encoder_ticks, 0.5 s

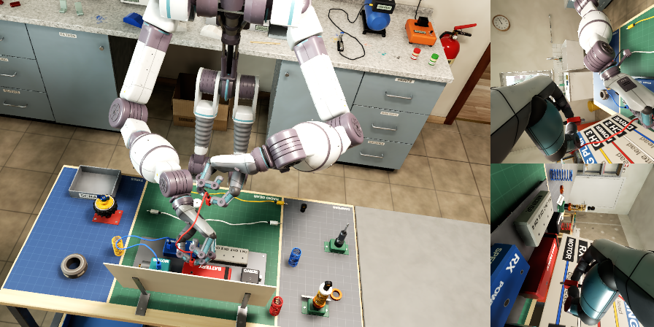R joints 42 18 -39 91 17 -32 -48, 845 6 115, 87 -13 -47, 23 96 16, 1, tips 24 42 133, 27 71 135, 9 55 79. L joints 64 30 -34 95 88 -68 -98, 787 34 358, 70 -41 -58, 50 87 -1, 1, tips 25 -42 133, 27 -71 135, 9 -55 79. Torso joints 549. Base. Camera 1475 116 1293, -67 0 -74, -10 99 10
2529,2252,1606,3087,2238,1682,1499,1,24,42,133,27,71,135,9,55,79,2777,2387,1664,3123,3049,1274,935,1,25,-42,133,27,-71,135,9,-55,79,549,0,0,2048

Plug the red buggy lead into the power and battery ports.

2511,2233,1621,3067,2211,1700,1490,0,25,49,130,28,63,131,8,55,79,2773,2386,1666,3122,3049,1280,925,0,26,-45,132,28,-67,133,9,-56,79,548,0,0,2048
